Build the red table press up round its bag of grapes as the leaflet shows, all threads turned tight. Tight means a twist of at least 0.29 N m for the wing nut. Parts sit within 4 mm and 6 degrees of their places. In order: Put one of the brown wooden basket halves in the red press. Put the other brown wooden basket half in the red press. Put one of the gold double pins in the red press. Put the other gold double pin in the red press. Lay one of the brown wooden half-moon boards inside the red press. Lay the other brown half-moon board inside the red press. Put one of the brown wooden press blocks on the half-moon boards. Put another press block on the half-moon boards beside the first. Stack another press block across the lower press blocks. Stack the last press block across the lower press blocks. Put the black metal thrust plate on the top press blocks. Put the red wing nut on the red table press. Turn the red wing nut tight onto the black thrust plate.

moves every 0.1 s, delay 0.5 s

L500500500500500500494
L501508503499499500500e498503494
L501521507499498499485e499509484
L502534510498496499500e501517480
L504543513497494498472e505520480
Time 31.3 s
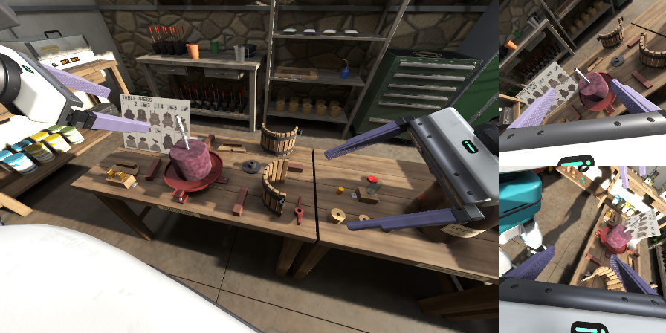C543 R540559305423562514494471596128e619560240 L426544350521561576577538449128e379568283

L508548514496493498500
L511549513496493498487
L517547512496492497500
L524544511495491497486
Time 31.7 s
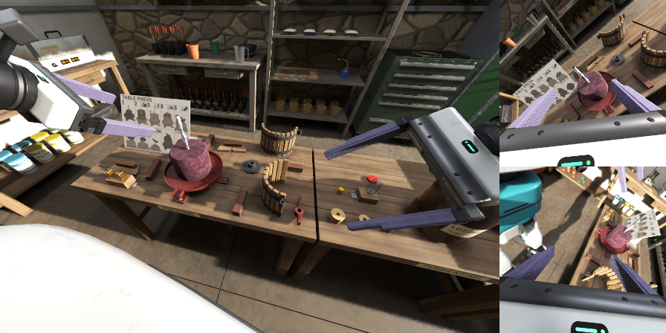C543 R540559305423562514494471596128e619560240 L426550352519562576579536450118e378570279

L531540509495491497500
L537535506496491496487
L538529503496492496500e500475537
L535522502496493496500e510487538
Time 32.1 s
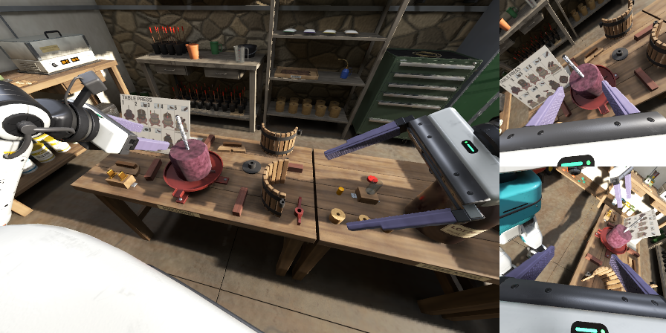C543 R540559305423562514494471595128e619560240 L430570358514566574585531457087e380577272

L532518502496493497490e524509535
L538516501496493496500e538523536
L545516500496492496494e545521538
L550516498496492496500e548513539
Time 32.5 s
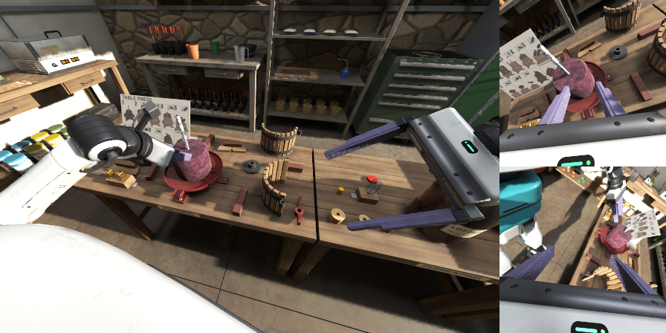C543 R540559305423563514494471596128e619560240 L444587362507570571591524467060e380573278

L551515498496492496500e548506536
L550514497497492495500e547502531
L551513498497492495500e546497529
L551513498496492495500e546493526
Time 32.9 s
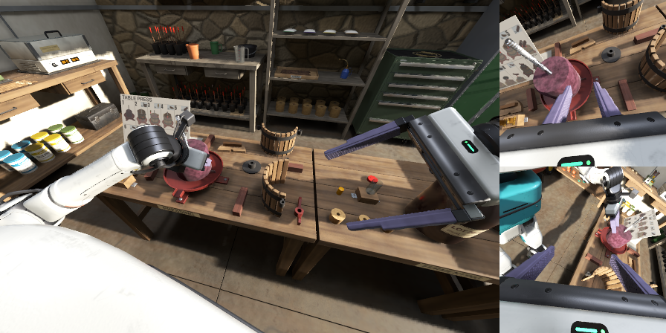C543 R540559305423563514494471596128e619560240 L460595362503574567596517476044e390574295

L550513499496492496497e546489523
L549513499497493495497e543487519
L547513499498493495497e540485516
L540512500498494495500e534485512
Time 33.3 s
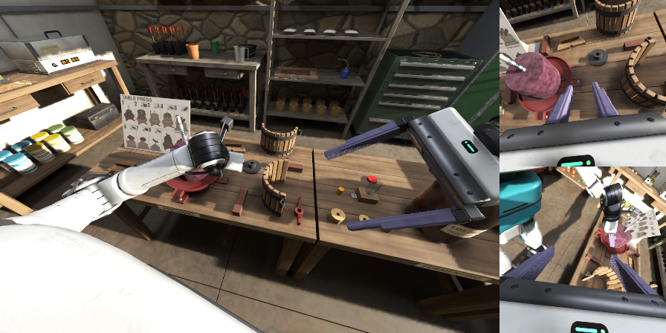C543 R540559305423563514494471596128e619560240 L482602362499577563599510489044e411578311

L530509500498495496500e526489507
L517505500e514494503
hold
hold
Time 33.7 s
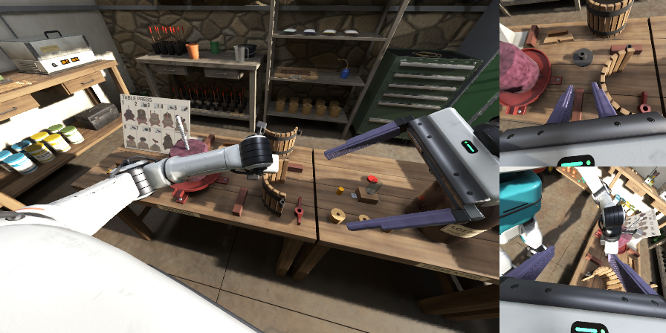C543 R540559305423563514494471596128e619560240 L503607362496580560600504501041e431574321

hold
L500510503499500500495e497498501
L499520506499500500490e495495503
L499523507e494494503
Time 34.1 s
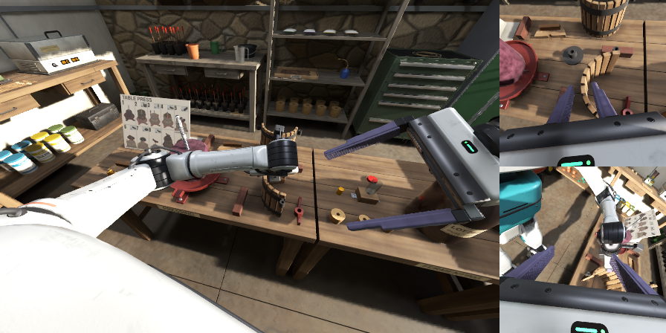C543 R540559305423562514494471596128e619560240 L514610362496581558600500507041e443569325

L499521506e495494503
L499513504
hold
L501499500500501499500
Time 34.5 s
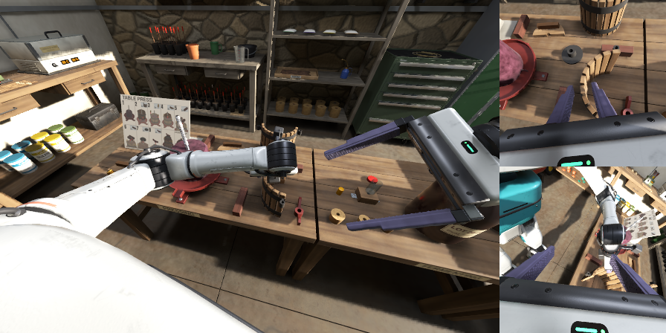C543 R540559305423562514494471595128e619560240 L514613363496582557600500507041e443569325

L501499499500501499469
L500500500500500500500
hold
L500500500
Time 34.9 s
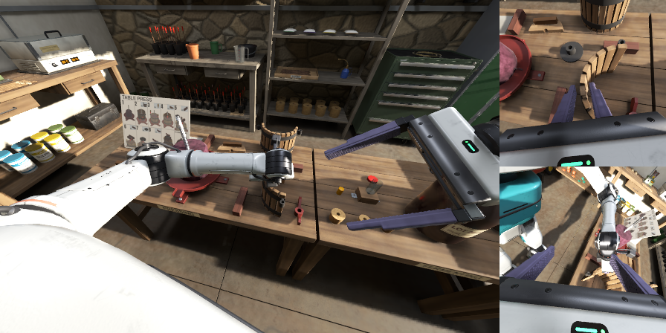C543 R540559305423562514494471596128e619560240 L514620365496582557600500507031e441566326

hold
hold
L500498500
L500489500e500489504
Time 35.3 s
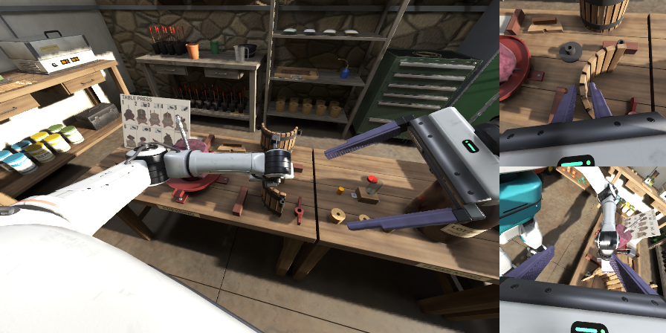C543 R540559305423562514494471596128e619560240 L514620365497582557600500506031e441567326

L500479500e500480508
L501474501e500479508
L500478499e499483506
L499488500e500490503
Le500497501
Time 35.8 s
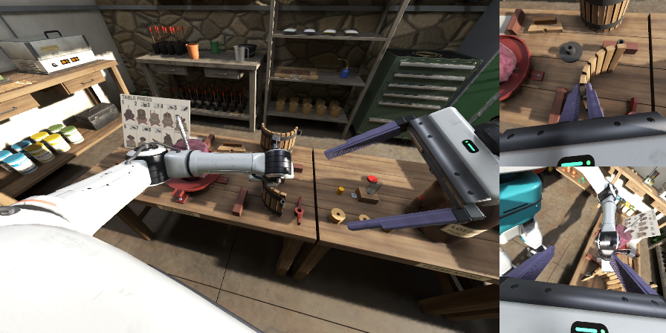C543 R540559305423562514494471596128e619560240 L514620365497582557600500506015e441567326

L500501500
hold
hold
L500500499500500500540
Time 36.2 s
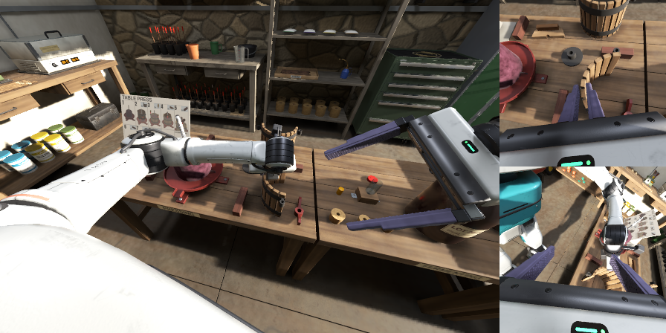C543 R540559305423562514494471596128e619560240 L514611365497582557600499506016e441559329

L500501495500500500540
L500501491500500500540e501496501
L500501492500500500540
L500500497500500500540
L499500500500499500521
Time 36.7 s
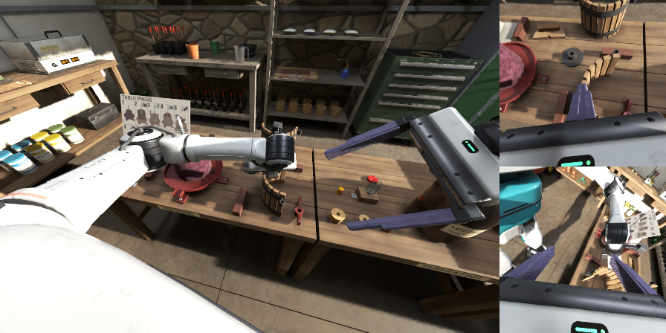C543 R540559305423562514494471596128e619560240 L514610365497582557600500506000e441558330

hold
hold
hold
L500510503500501500494
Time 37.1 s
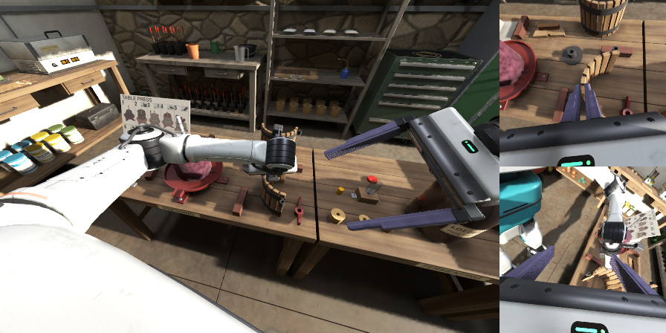C543 R540559305423562514494471595128e619560240 L514610363497582557600500506021e441557330

L500520506500501501489
L500524508
L501520506
L500512504
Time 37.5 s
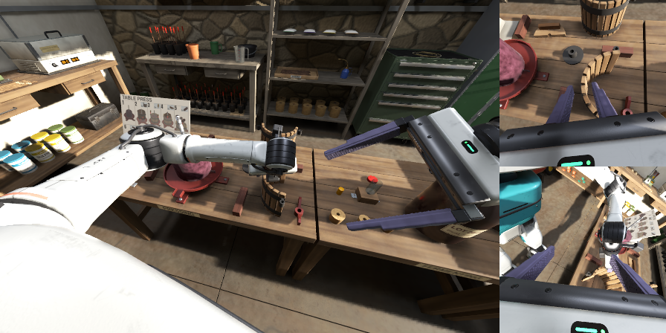C543 R540559305423562514494471596128e619560240 L514610363496582557600500507042e441557330

hold
hold
L500499499500500500469
hold
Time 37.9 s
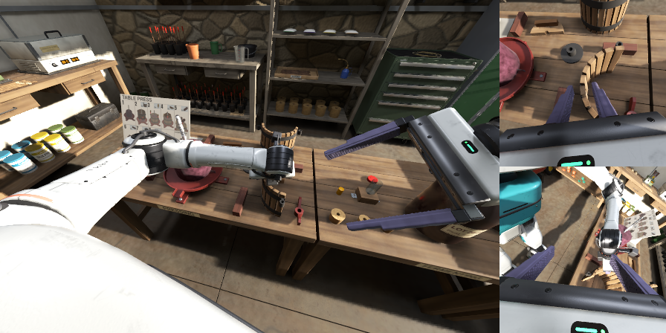C543 R540559305423562514494471596128e619560240 L514618365496582557600501507034e441560329

L500500500
hold
L500498500
L500489500
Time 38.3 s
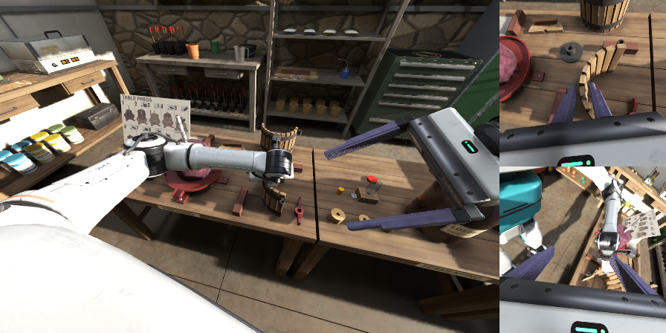C543 R540559305423562514494471595128e619560240 L514620366496582557600500506021e441561329

L500479500
L501474501501500499500
L501476500
L501485500
hold
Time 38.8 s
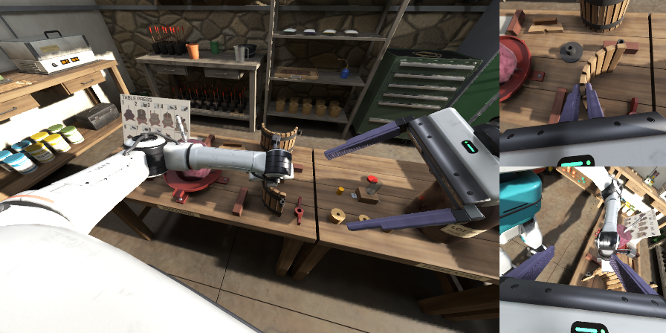C544 R540559305423562514494471596128e619560240 L513620365496582557600501506015e441561328

hold
L504489501501505499500
L507479502501510499500
L510471502501514499500
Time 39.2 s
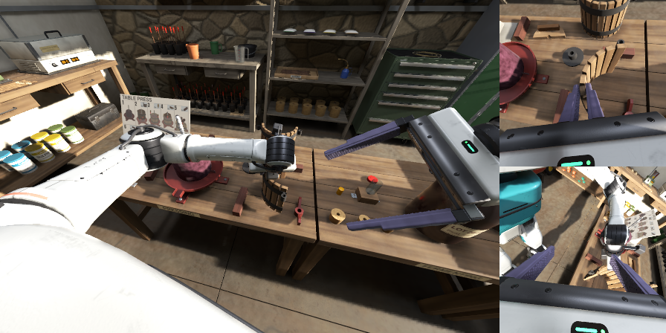C544 R540559305423562514494471596128e619560240 L514611365496582557600501506015e441557330

L512468502501517500500
L513465503501518500500
L513465503501519499500
L512466502501519499500
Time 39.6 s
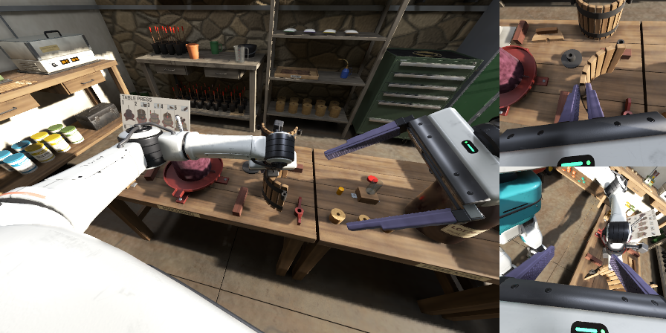C544 R540559305423562514494471596128e619560240 L515608366499582558600500501015e441556330

L512465502501518499500
L513463502501518500500
L513463502500518500500e495482501
L513464502500518499500e497481501
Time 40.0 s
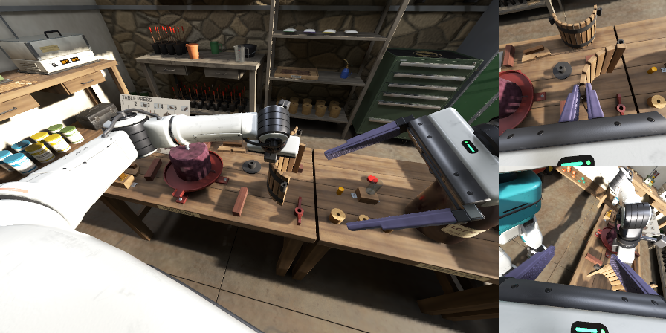C543 R540559305423562514494471596128e619560240 L520594367514582556597501475015e437549331

L512465502501518499500
L512465502501518499500
L512465501501518499500
L511466500501518499500
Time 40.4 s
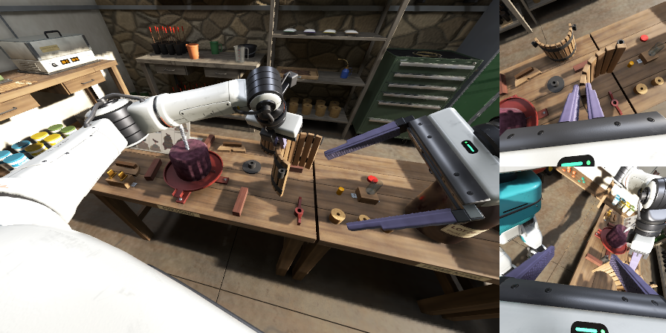C544 R540559305423562514494471596128e619560240 L525579368529582550586501449015e433542332

L511468501501517499500
L509472501501514499500
L507480500501510499500
L503488500501505499500
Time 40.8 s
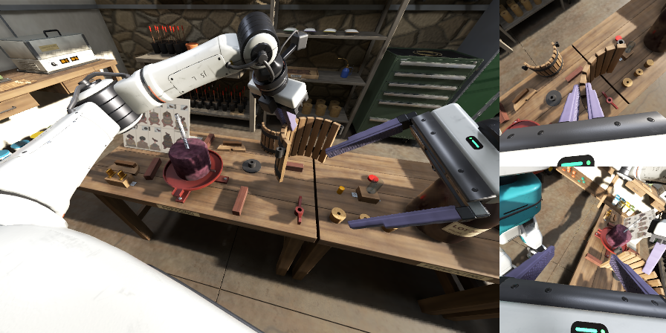C544 R540558305423562514494471596128e619559241 L530563369541582539569500427015e432534332

L501496500500502499500
L500499500
hold
hold
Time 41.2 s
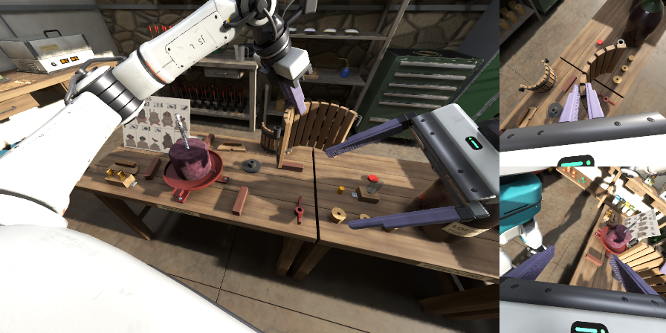C544 R540558305423562514494471596128e619559241 L535550369550582529549501413015e435529332

B500500504
B500500511
B500500519
B500500527
R499500500 L498498499 B500500534
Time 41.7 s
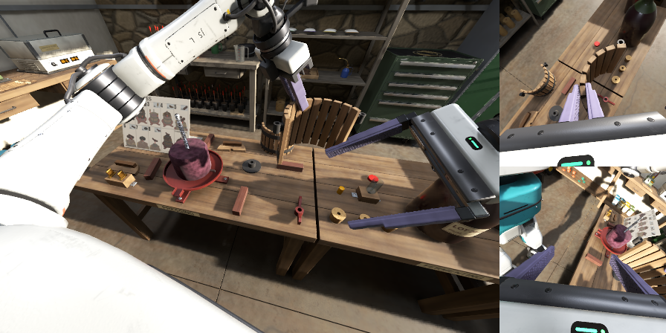C544 R540558305423562514494471596128e619559241 L535549369551581528547501412015e436528332

B500500541
L499499500 B500500548
L499499500499500500500 B500500554
B500500560
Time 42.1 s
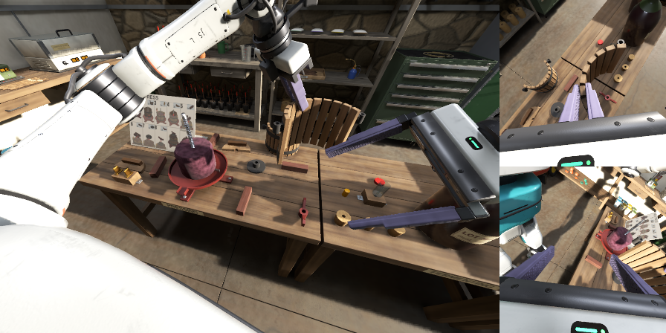C543 R540558305423562514494471596128e619559240 L535549369551581528547501412015e437528333

B500500565
R499500500 B500500570
B500500574
B500500577
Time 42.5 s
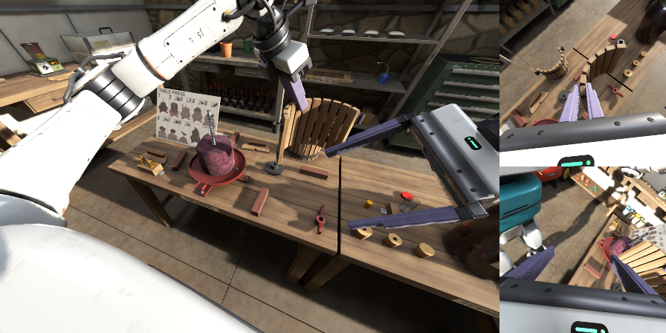C543 R540558305423562514494471596128e620560238 L535549369551581528547501412015e438528333

B500500580
B500500582
L499498500 B500500583
B500500583
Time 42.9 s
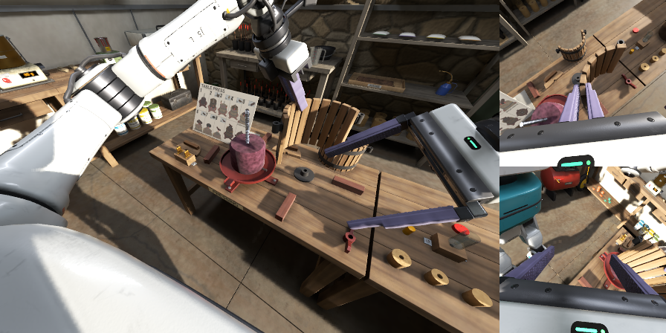C544 R540558305423562514494471596128e620560237 L535549369551582527547501412015e439528334

B500500583
B500500582
L500499499 B500500580
B500500577
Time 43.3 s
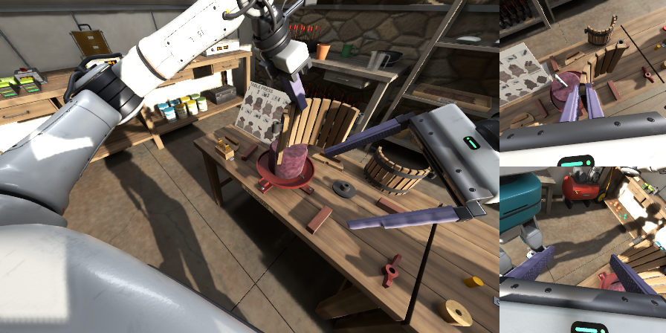C544 R540558305423562514494471596128e620560237 L535549369551582527547501412015e440528334

B500500573
B500500569
B500500565
B500500560
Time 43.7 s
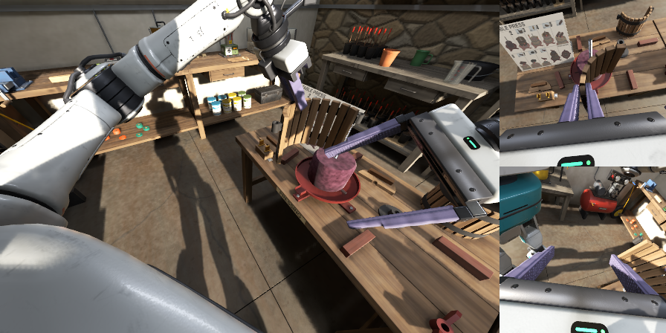C544 R540558305423562514494471596128e620560237 L534549369551582527547501412015e440528334

B500500554
L501498499 B500500548
B500500542
B500500534
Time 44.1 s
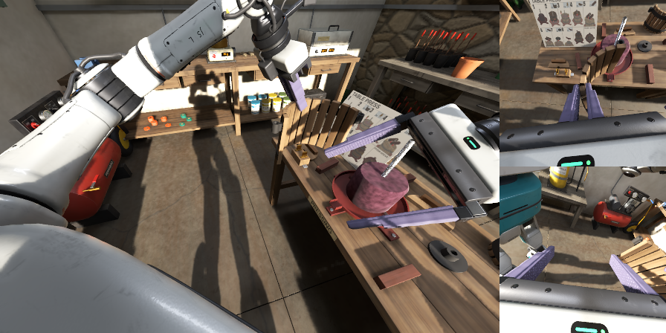C544 R540558305423563514494471596128e620560238 L535549369551582527547501412015e439528334

R501499499 B500500526
L501499499 B500500519
B500500511
L502499499 B501500503
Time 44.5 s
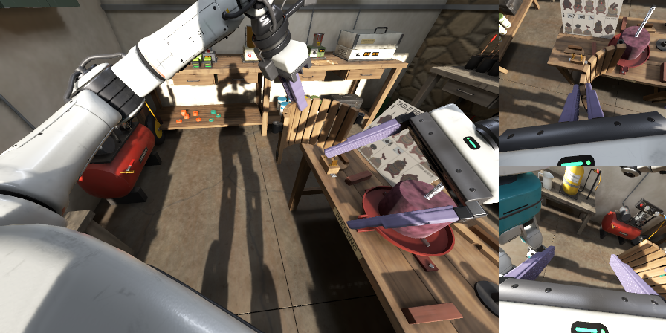C544 R540558305423563514494471596128e619559239 L535549369551582527547501412015e438528333

B507500492
B518500481
B529499469
R502502502 B539498459
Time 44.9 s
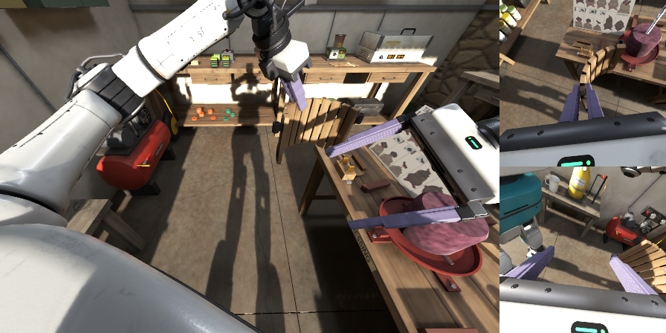C544 R540558305423563514494471596128e619559240 L535549369551582527547501412015e437528332

R502501500 L502499500 B548498449
B556498442
B561497436
L501500501500500499500 B564496432
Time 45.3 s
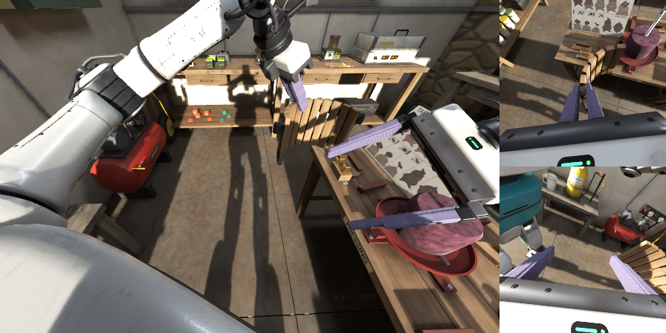C543 R540558305423563515494471595128e619559241 L535549369551582528547501412015e435528331

R501500499 B566495429
B566495429
B563496432
B559496437
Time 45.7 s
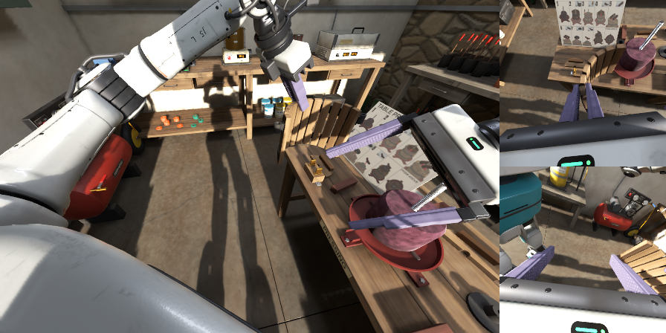C543 R540558305423563515494471595128e618559241 L536549369551582527547501412015e433528328

B554497443
B547498450
B537499459
L498497498 B527499470
